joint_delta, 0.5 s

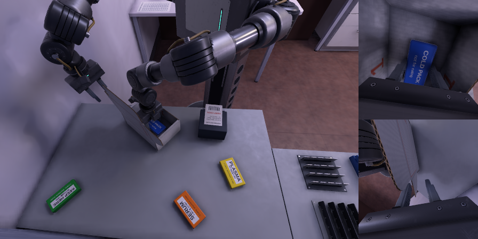R joints 114 -4 -132 53 -68 55 -126, 624 -84 232, -15 10 -98, 99 7 -14, 36. L joints 98 -2 -125 87 -55 9 -88, 510 29 18, 0 0 -100, -100 -4 0, 58. Torso joints 711. Base. Camera 721 458 701, -38 -43 -82, -70 71 -5

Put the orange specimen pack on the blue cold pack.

R504509511514497488505500 L537510520529483520514514 T499 B500500500
